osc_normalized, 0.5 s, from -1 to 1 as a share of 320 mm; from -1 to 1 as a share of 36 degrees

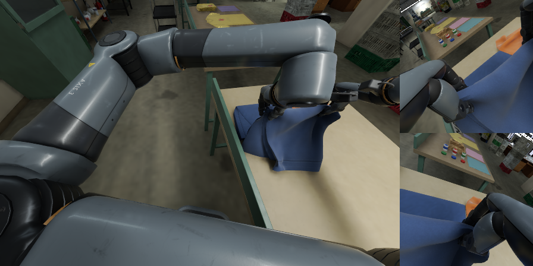R 513 -337 978, 3 17 -98, 100 -6 2, 3, tips 16 33 123, 24 51 125, 6 54 123, -13 49 122. L 462 -167 984, 6 -17 -98, -99 -9 -4, 3, tips 14 -33 123, 24 -50 125, 6 -53 124, -13 -49 122. Base. Head 10 55. Camera 122 12 1305, 57 10 -82, 17 -99 0

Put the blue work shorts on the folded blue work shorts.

[0.107, 0.038, -0.082, -0.001, 0.026, 0.063, 1.00, 0.000, 0.000, 0.000, 0.000, 0.000, 0.000, 0.000, 0.000, 0.000, 0.000, 0.000, 0.000, 0.099, 0.036, -0.081, 0.000, 0.032, 0.025, 1.00, 0.000, 0.000, 0.000, 0.000, 0.000, 0.000, 0.000, 0.000, 0.000, 0.000, 0.000, 0.000, 0.000, 0.000, 0.000, 0.000, 0.000]
